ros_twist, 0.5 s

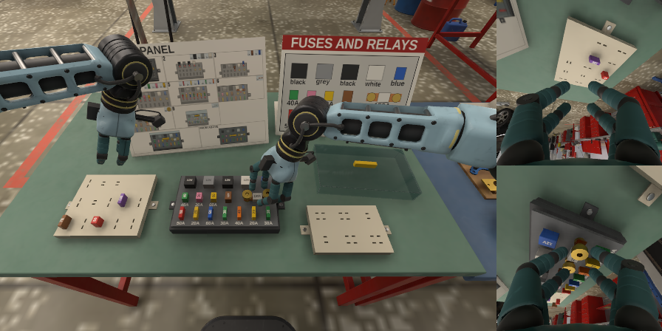R 416 -37 74, -15 34 -93, -91 -41 0, 31, tips 19 -24 131, 19 23 131, -19 23 131, -19 -23 131. L 468 313 160, -17 47 -87, -94 -35 0, 25, tips 19 20 131, 19 -21 131, -19 -21 131, -19 20 131. Base. Head 0 52. Camera 130 0 543, 62 0 -78, 0 -100 0

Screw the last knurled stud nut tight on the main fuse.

right_twist: {linear: {x: -0.014, y: -0.026, z: -0.001}, angular: {x: -0.02, y: -0.03, z: 2.00}}
right_gripper: {position: 0.031}
right_thumb: {thumb_x: 0.000, thumb_y: 0.000, thumb_z: 0.000}
right_index: {index_x: 0.000, index_y: 0.000, index_z: 0.000}
right_middle: {middle_x: 0.000, middle_y: 0.000, middle_z: 0.000}
right_ring: {ring_x: 0.000, ring_y: 0.000, ring_z: 0.000}
left_twist: {linear: {x: 0.000, y: 0.001, z: 0.000}, angular: {x: 0.00, y: 0.00, z: 0.00}}
left_gripper: {position: 0.025}
left_thumb: {thumb_x: 0.000, thumb_y: 0.000, thumb_z: 0.000}
left_index: {index_x: 0.000, index_y: 0.000, index_z: 0.000}
left_middle: {middle_x: 0.000, middle_y: 0.000, middle_z: 0.000}
left_ring: {ring_x: 0.000, ring_y: 0.000, ring_z: 0.000}
cmd_vel: {linear: {x: 0.000, y: 0.000}, angular: {z: 0.000}}
head: {pan: 0.00, tilt: 0.00}
